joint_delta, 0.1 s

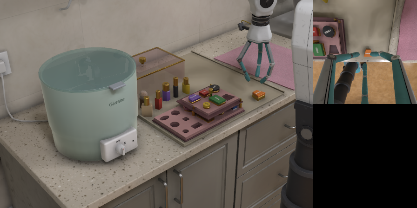R joints 66 73 -77 127 -102 86 2, 339 -261 95, 0 0 -100, -63 -78 0, 40, tips 0 -27 199, 23 13 200, -23 13 200. Torso joints 433. Base. Camera -387 1062 879, 58 -63 -51, -75 -66 -4

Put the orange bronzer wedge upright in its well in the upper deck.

R467519467488460444485501t500500500i500500500m500500500 B500500500
